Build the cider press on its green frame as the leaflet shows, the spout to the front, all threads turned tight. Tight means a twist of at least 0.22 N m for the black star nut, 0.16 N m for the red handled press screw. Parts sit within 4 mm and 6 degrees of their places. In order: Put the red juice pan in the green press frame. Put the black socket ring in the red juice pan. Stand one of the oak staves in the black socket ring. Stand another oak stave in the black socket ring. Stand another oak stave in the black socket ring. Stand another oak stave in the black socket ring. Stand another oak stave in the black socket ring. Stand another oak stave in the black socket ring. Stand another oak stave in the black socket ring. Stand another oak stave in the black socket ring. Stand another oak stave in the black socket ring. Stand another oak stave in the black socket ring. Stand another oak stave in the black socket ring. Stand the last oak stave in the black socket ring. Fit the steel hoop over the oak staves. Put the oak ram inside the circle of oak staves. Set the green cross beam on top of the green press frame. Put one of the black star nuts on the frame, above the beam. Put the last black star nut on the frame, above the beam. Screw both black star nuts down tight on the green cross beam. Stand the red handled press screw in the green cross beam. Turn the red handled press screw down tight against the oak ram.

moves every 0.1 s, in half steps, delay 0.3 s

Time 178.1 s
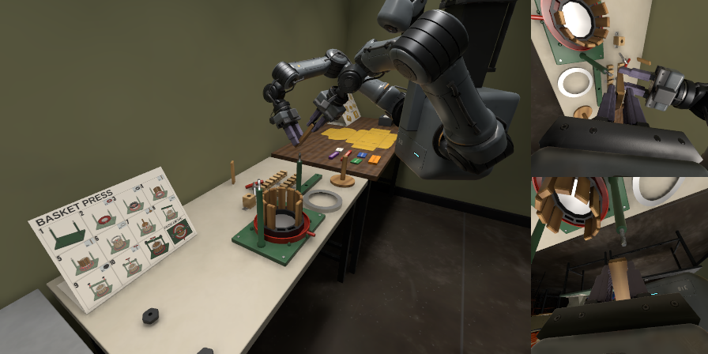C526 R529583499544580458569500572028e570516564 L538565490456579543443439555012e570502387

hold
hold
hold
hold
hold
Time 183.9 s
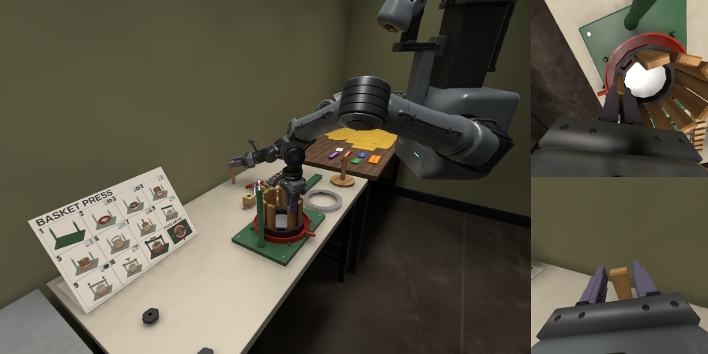C526 R448637579404526510511500599045e574573589 L519633458499600500456500590010e550528400

R500542500 L500466498
R500536500 L500468500
R500522500 L500480502
R500508500
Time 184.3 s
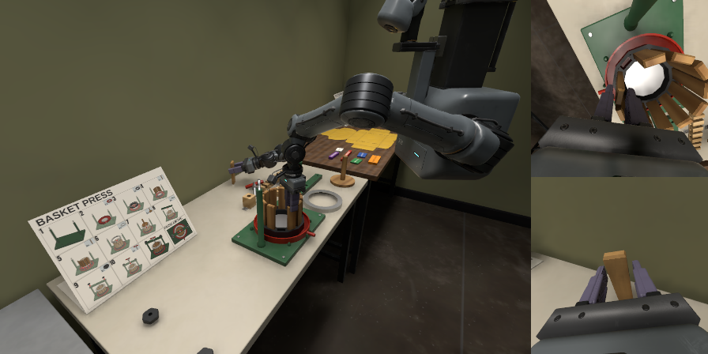C526 R447646579404526506506500600045e573579585 L519629458499600500456500590023e551527399

hold
R500498500500500500460
R500498500500500500460
R500500500500500500460
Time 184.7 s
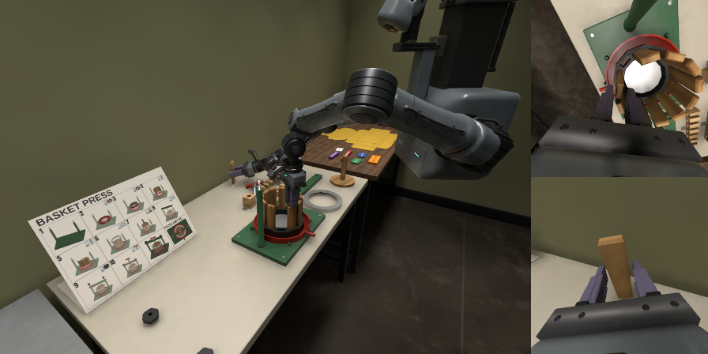C526 R447650579404526506506500600045e572583582 L519626458499600500456500590023e552524398

hold
R500500500500500500463
hold
hold
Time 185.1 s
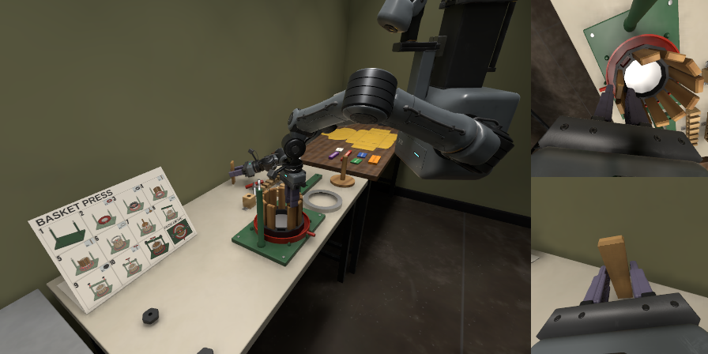C526 R447650579404526506506500600037e572583582 L519626458499600500456500590023e552524398

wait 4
R503472495500498498500 L498490502500492500506
R507442486501496496500e519458543 L497478503502484500500
R521434463504486491500e525442552 L495468507503476497500
R537444433505476487500 L495460507505468497500
R546450419507472486500 L497456507505464497500
